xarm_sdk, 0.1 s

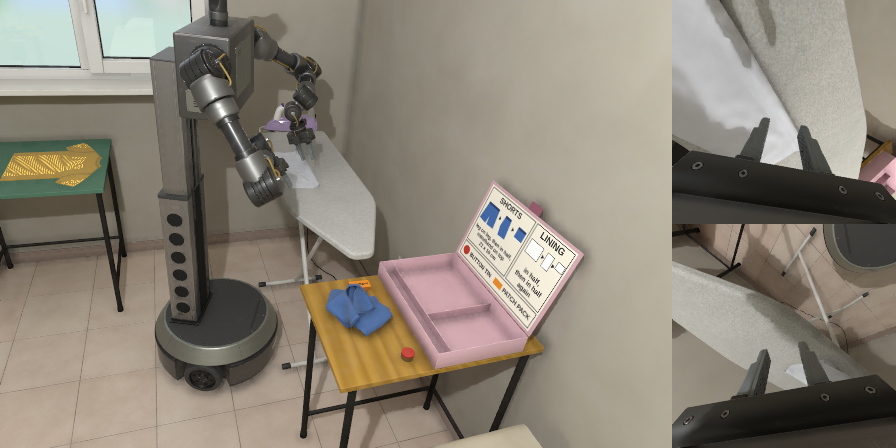R 295 -25 162, 45 27 -85, -88 31 -37, 40. L 353 254 164, 36 -5 -93, 86 -37 36, 40. Base. Camera 528 -1686 1049, -1 85 -53, 99 7 9
right.set_servo_cartesian([294.6, -24.8, 162.2, -156.5, 22.2, -100.3])
right.set_gripper_position(309)
left.set_servo_cartesian([353.0, 253.7, 164.4, 159.1, -5.4, 68.8])
left.set_gripper_position(308)
base.move(0.0, 0.0, 0.0)

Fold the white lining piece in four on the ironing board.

right.set_servo_cartesian([298.5, 2.7, 161.4, -163.8, 25.0, -108.2])
left.set_servo_cartesian([362.1, 240.4, 160.6, 165.6, -8.4, 62.0])
